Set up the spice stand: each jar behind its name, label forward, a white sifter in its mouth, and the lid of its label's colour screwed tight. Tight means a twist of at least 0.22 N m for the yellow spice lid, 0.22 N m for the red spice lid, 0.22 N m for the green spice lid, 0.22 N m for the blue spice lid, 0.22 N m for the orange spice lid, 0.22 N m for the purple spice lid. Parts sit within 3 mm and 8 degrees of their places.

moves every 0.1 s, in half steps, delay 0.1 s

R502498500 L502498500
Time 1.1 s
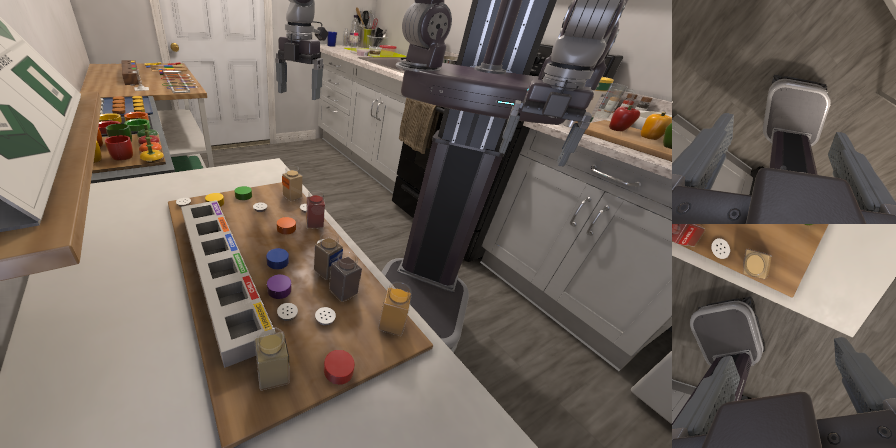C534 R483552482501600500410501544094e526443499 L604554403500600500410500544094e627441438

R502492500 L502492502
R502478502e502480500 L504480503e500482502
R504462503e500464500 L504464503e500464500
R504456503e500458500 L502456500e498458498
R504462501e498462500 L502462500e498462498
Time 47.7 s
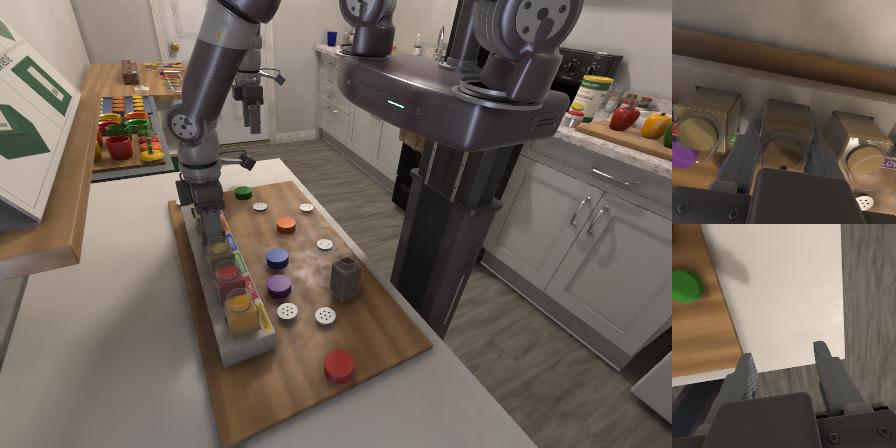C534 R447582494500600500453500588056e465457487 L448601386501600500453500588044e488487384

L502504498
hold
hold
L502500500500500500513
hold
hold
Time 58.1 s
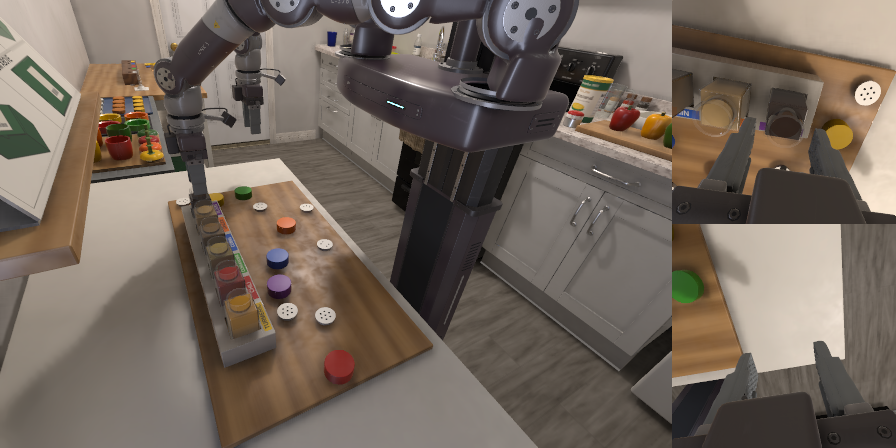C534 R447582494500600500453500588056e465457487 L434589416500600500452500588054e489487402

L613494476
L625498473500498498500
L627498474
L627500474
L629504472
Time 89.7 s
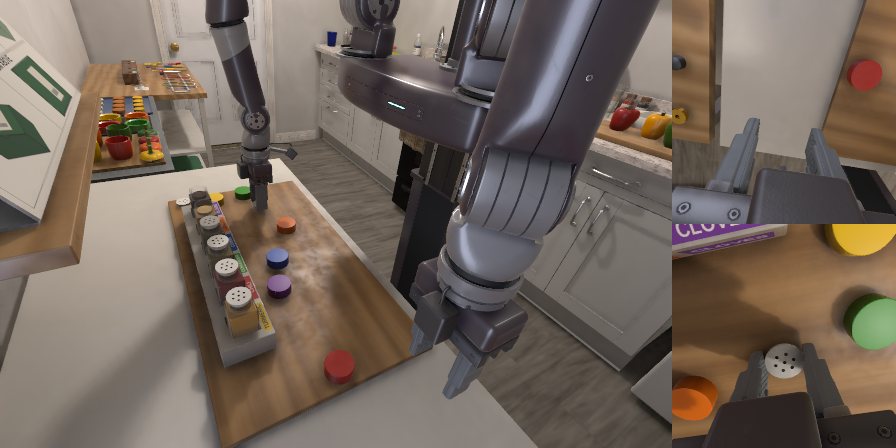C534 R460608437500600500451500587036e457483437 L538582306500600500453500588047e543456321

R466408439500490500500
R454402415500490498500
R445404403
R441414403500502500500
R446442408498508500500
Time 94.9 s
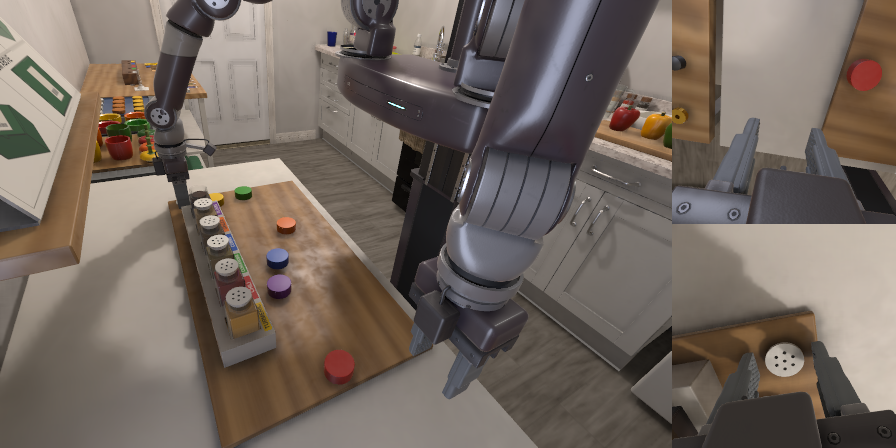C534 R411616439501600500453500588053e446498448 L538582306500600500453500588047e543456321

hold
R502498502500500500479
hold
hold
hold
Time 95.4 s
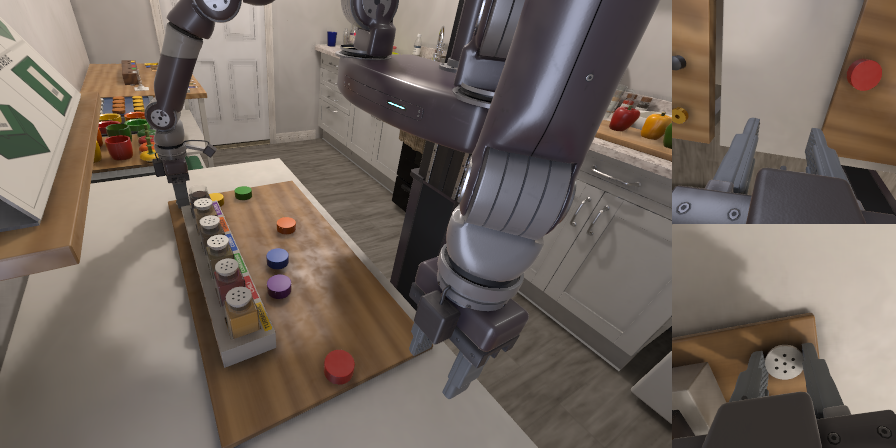C534 R411616440501600500453500588036e446498448 L539582306500600500453500588047e543456321

hold
R502498500500500500496
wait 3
R502488502
R502472500
R507442495
R518414484
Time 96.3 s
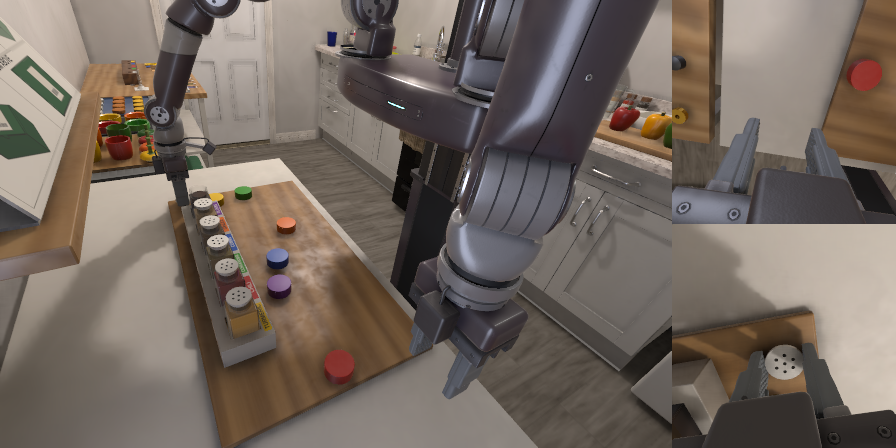C534 R411612439500600500453500588036e446492447 L538582306501600500453500588047e543456321

R542396460
R566390433
R578406418
R578428418
R557460441
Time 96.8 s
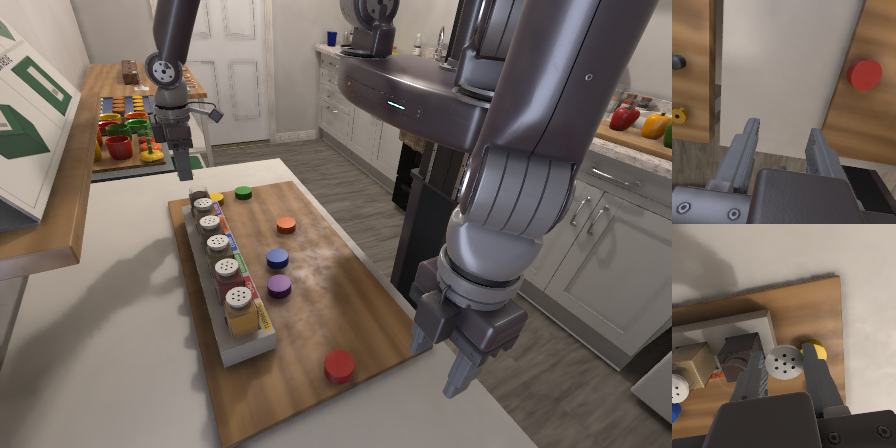C534 R426586424499600501453499588036e458465436 L539582306500600500452500588047e543456321

R533484468
R514496488
hold
hold
hold
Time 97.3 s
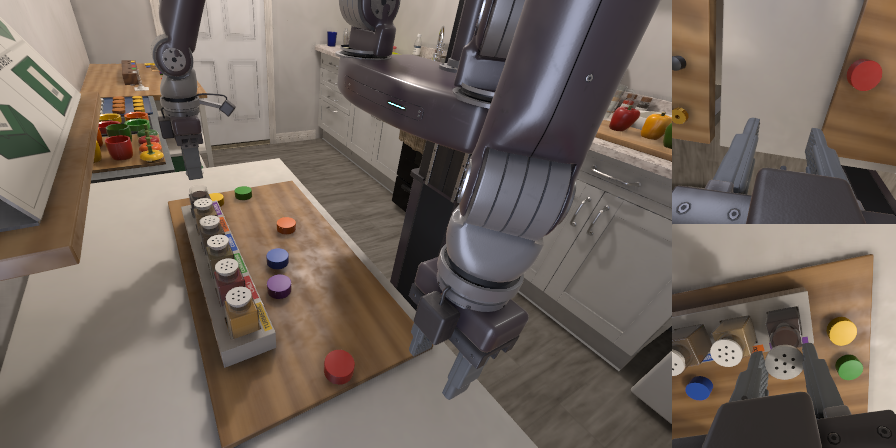C534 R432582418501600501453500588036e461463433 L538582306500600500453500588047e543456321

R502516502
R501534504
R499540504
R499538504
R502524502498500502500
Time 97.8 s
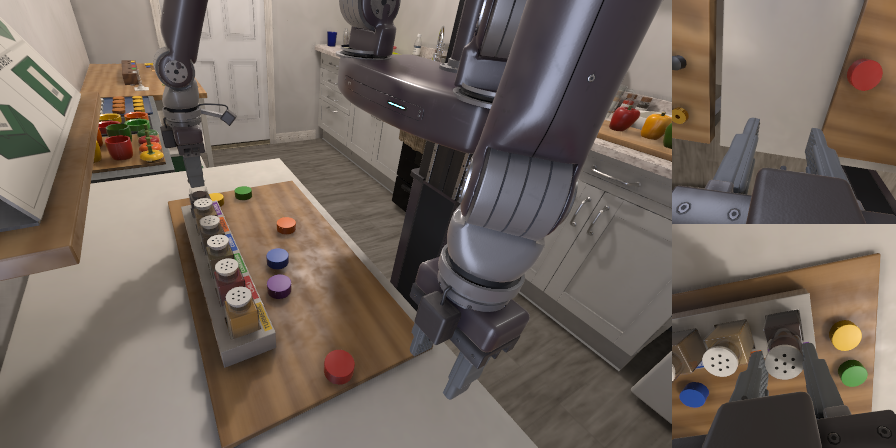C534 R431591418501600501453500588036e458470432 L538582306500600500453500588047e543456321

R504510503
R502502502500500500505
R502500502500500500500
hold
hold
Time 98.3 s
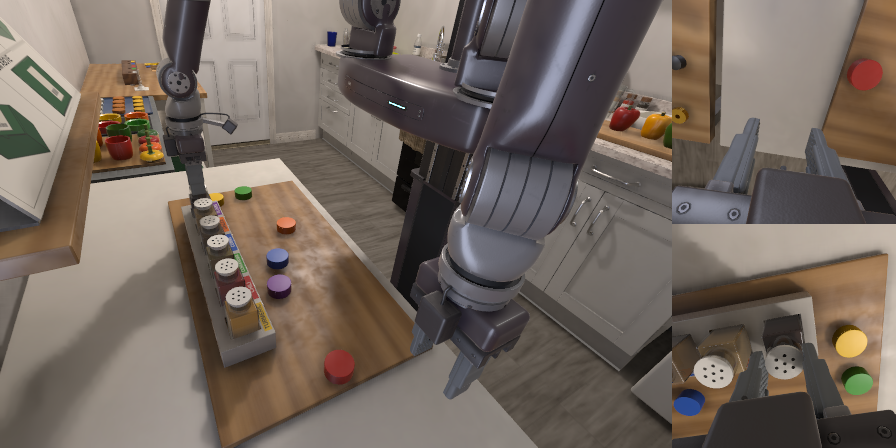C534 R432592418500600500453500588036e458471432 L539582306500600500453500588047e543456321

hold
hold
R502502502500500500511
hold
hold
R500498502
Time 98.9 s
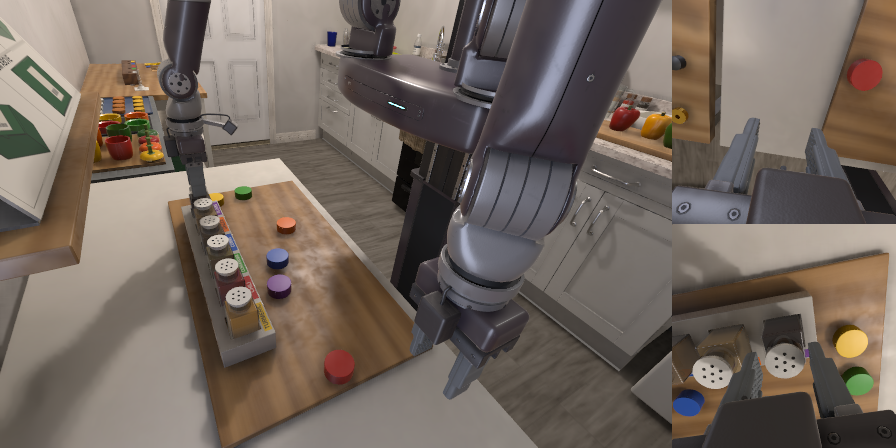C534 R432592418500600500453500588047e458471432 L539582306500600500453500588047e543456321

hold
hold
hold
R501484504500500500516
R500472512500496500500
R498474542500480500500
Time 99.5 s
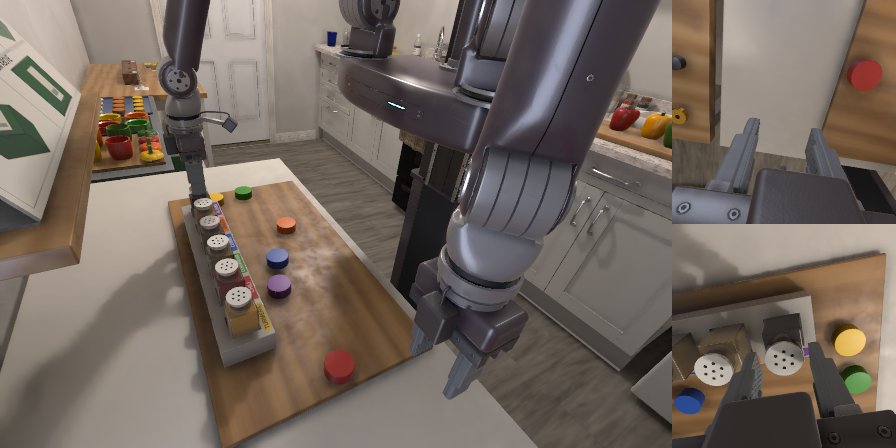C534 R432589419500600500452500588047e458468433 L539582306500600500453500588047e543456321

R498490574500464500500
R498516601500452500500
R496542611500448500500
R496570584502462500500
R499584546502480500500
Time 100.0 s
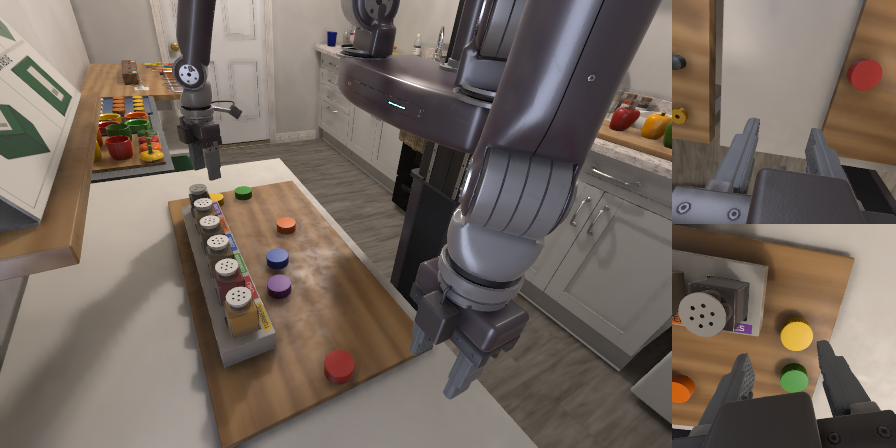C534 R430596442500600500422501563063e452473448 L539582306500600500453500588047e543456321

R501568520
R501540506
R502516500
R504504501
hold
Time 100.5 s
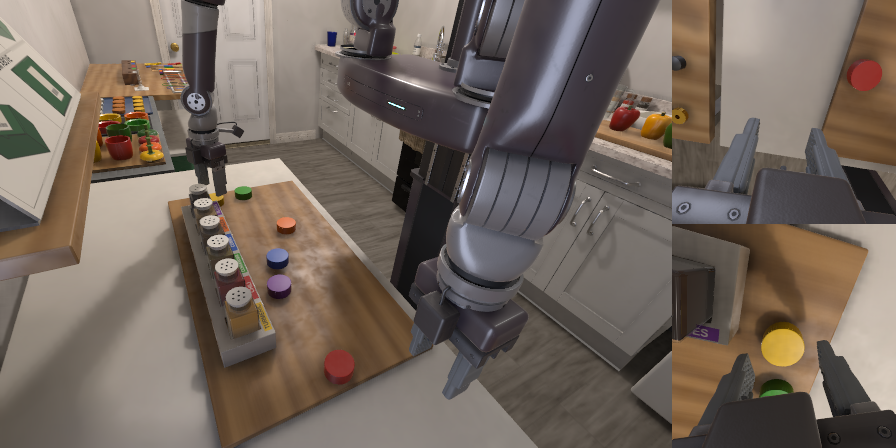C534 R431607444500600500420500560063e450482449 L539582306500600500453500588047e543456321

hold
R500514500
R500530500
R502536500500498500500
R502532502
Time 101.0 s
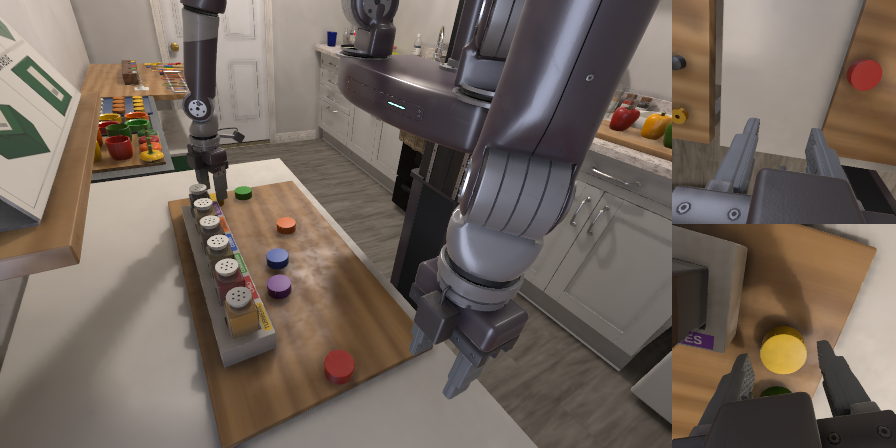C534 R431612444501600500420500560063e449487448 L538582306500600500453500588047e543456321

R502522502
R502510502
hold
R502500500
R500498500500500500479
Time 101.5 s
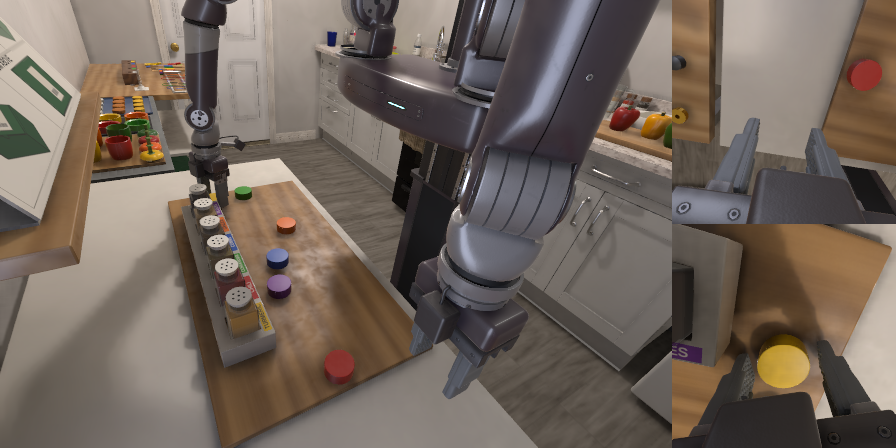C534 R431616444501600500420500560063e449491448 L539582306500600500453500588047e543456321

hold
hold
R502500502
hold
R502498502500500500494
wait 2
R502490500
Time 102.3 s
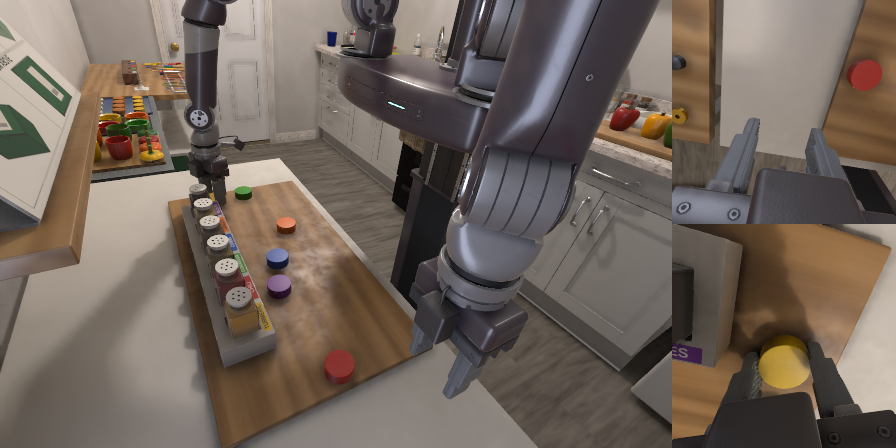C534 R431616444501600500420500560046e449491448 L539582306500600500453500588047e543456321

R502474500
R502444500
R505416497498496500500
R511400477500478500500
R523398453500456500500
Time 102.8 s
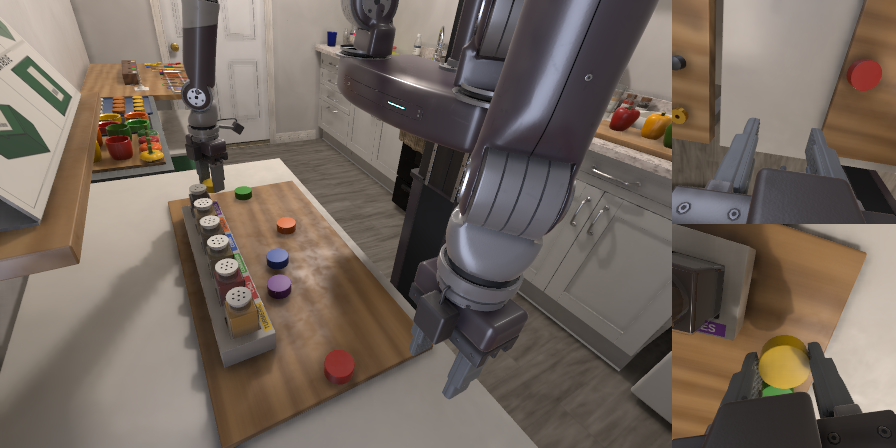C534 R431599442500600500416500554046e452475447 L539582306501600500453500588047e543456321

R535416422500428498500
R545444399500406498500
R548470388500396498500
R549488386498394498500
R549496386498394498500
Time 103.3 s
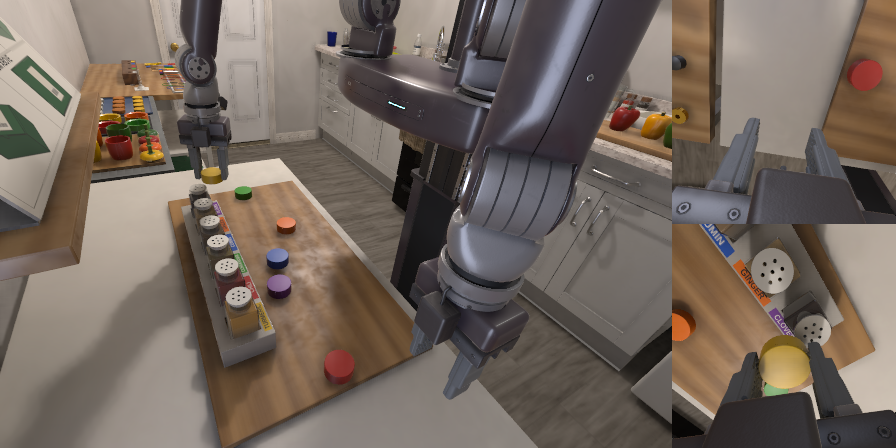C534 R442586416500600501404500473046e464463429 L539582306500600500453500588047e543456321

R548498388498396500500
R551500386498396500500
R551500386498398500500
R551498386498400500500
R551498386498400498500
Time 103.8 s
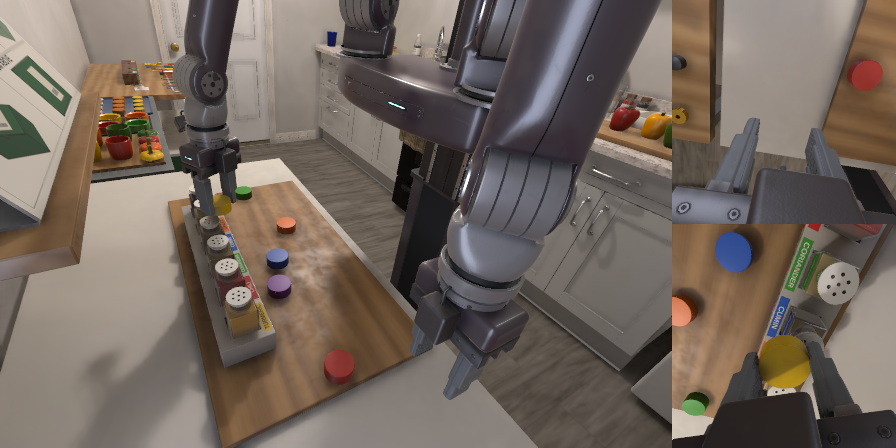C534 R455586385500600501467501406046e477467411 L539582306500600500453500588047e543456321

R551498386498402498500
R548498388498406500500
R548498388498408500500
R550498388498408500500
R547498394496414499500
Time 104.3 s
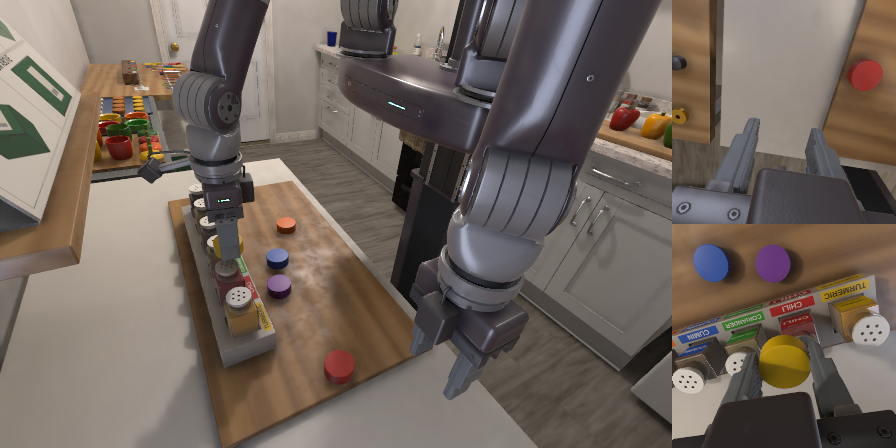C534 R468585354500600502552502415046e488477397 L539582306500600500453500588047e543456321

R544498405496424499500
R531500436498448500500
R517500466498470500500
R508498487
hold
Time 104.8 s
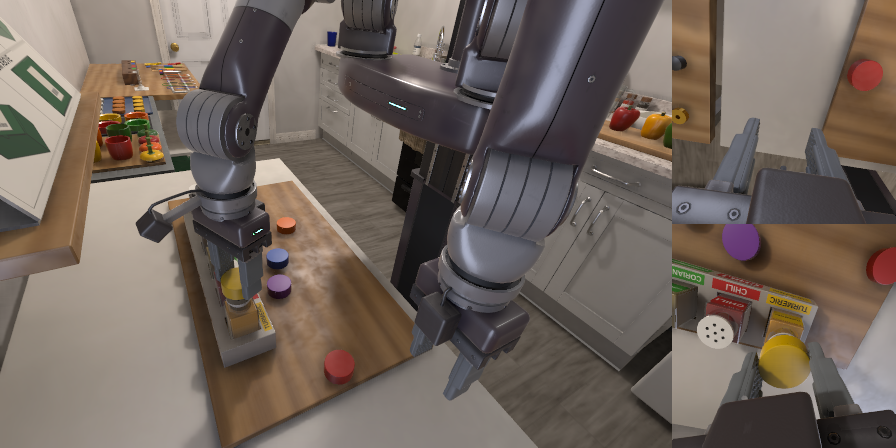C534 R475586339500600501583500444046e494486391 L539582306500600500453500588047e543456321

R502498500
hold
R500500502
R497510504
R495524507
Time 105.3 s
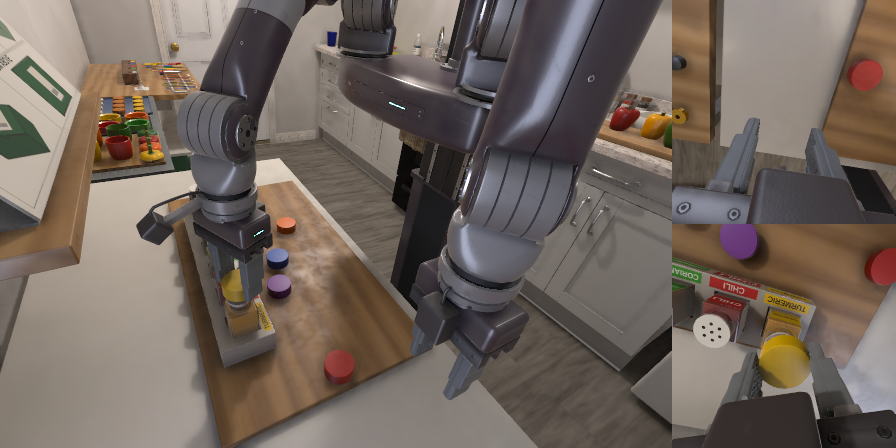C534 R475587339500600500582500443046e494488391 L539582306500600500453500588047e543456321

R497530508
R499530504
R502520502
R502508502
hold
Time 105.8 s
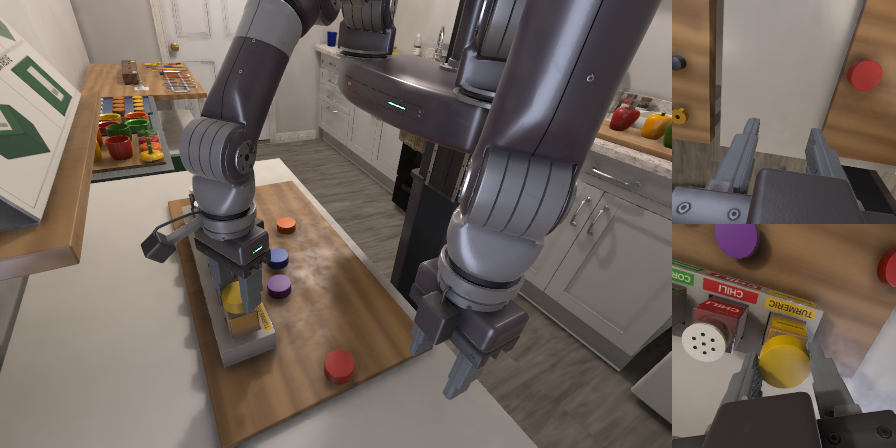C534 R474593339500600500582500443046e493493391 L539582306500600500453500588047e543456321

hold
hold
R502502502500530498500
R502502502500564498500
R502502502500590500500
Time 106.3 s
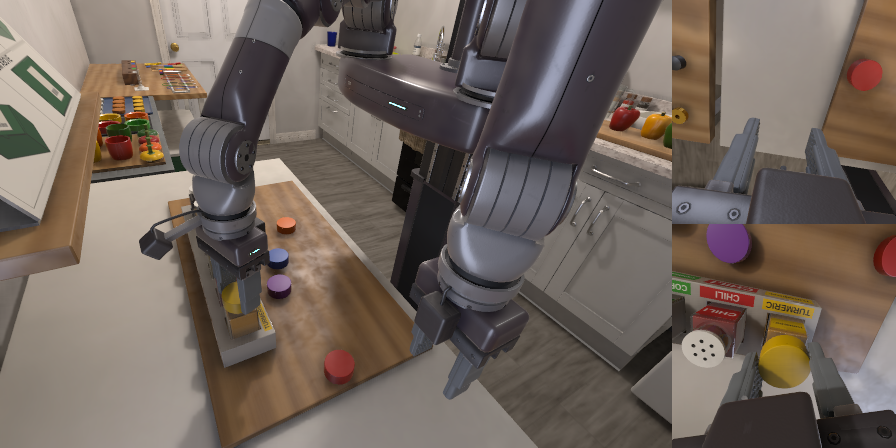C534 R474593339500600501567500426046e493493391 L539582306500600500453500588047e543456321

R502502502500608500500
R502502502498618500500
R502502502498620500500
R502502502498620498500
R502502502498618498500
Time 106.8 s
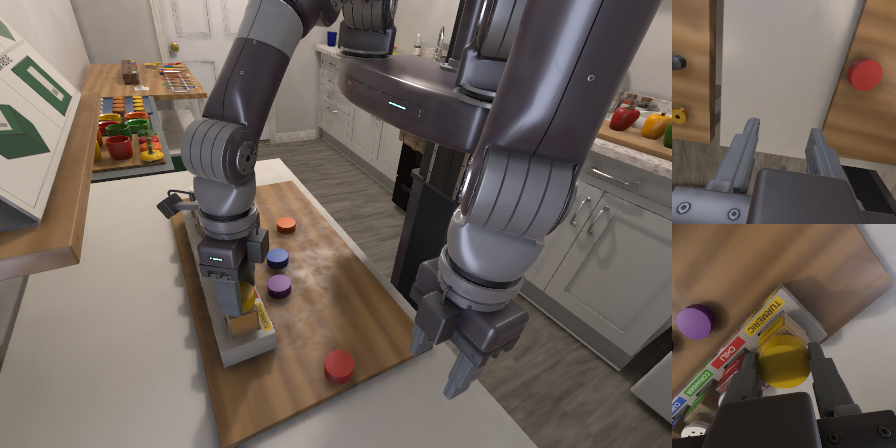C534 R474593339500600500467500406046e493493391 L539582306500600500453500588047e543456321

R500502502500618500500
R500502502500618500500
R500502502498620500500
R500502502498618500500
R500502502498618500500
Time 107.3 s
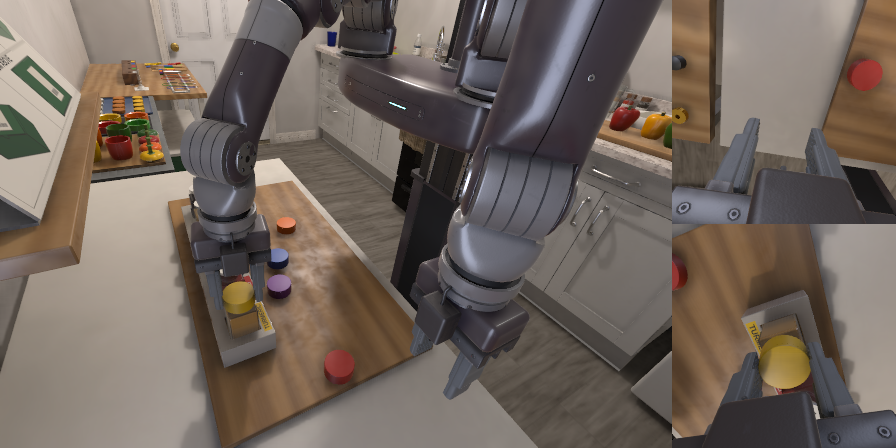C534 R474593339500600500401500488046e493493391 L539582306500600500453500588047e543456321

R500502502498618500500
R500502502498620500500
R500502502500620498500
R499502504498620498500
R499502504498618500500
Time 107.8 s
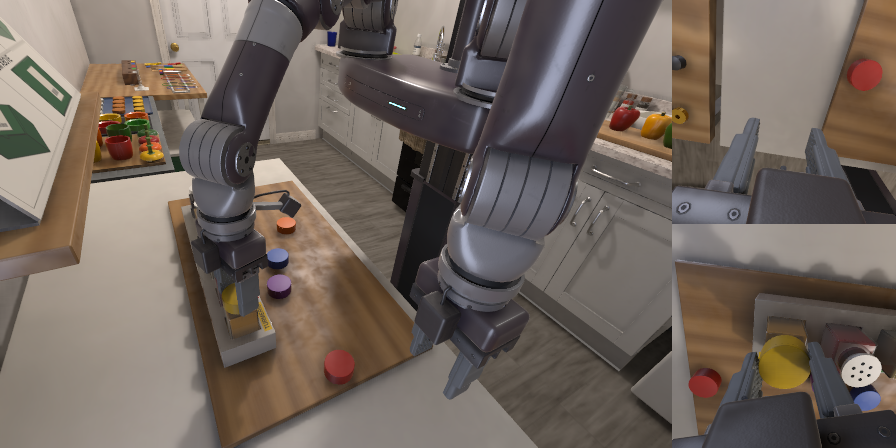C534 R474593339500600501445499584046e493494391 L539582306500600500453500588047e543456321

R501502504498618500500
R502502502498620500500
R500502502498620500500
R500502502498618500500
R500502502498620500500
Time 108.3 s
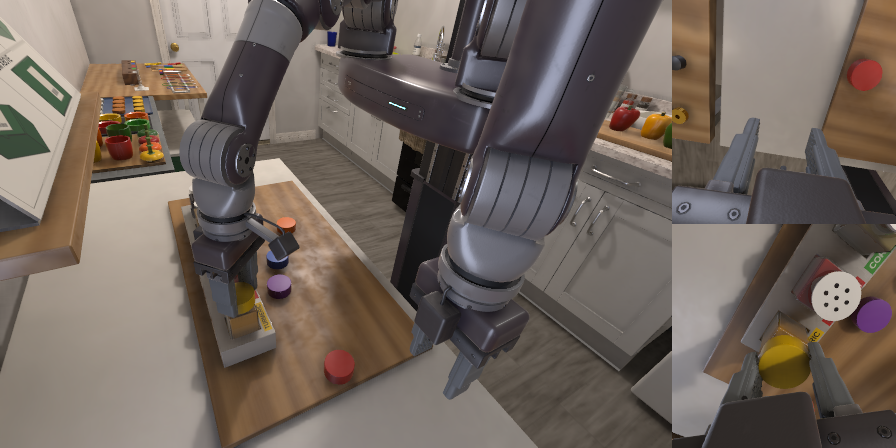C534 R474594339500600501551499586046e493494391 L539582306500600500453500588047e543456321

R500502502498618500500
R500502502498618500500
R499502504498614502500
R499502504500590502500
R500502502500562500511
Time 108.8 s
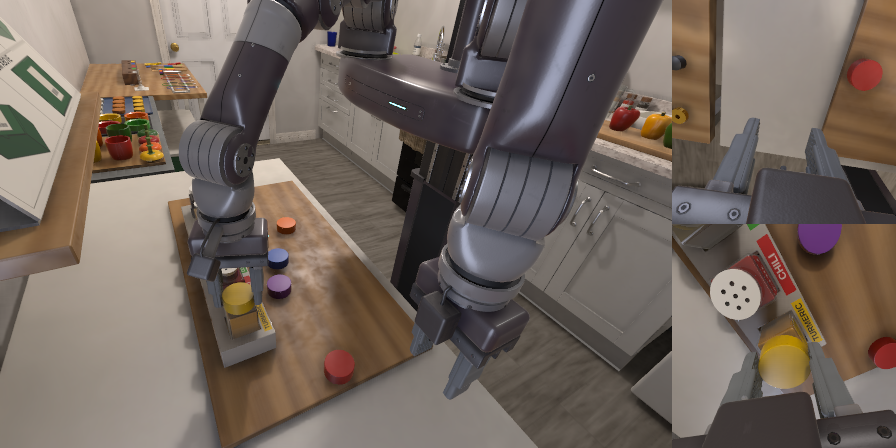C534 R474594339501600501600499501046e493494391 L539582306500600500453500588047e543456321

R500502502500534500500
R500498502500504502500
R501496504500454502500
R502494502500412502500
R502494502500390500500
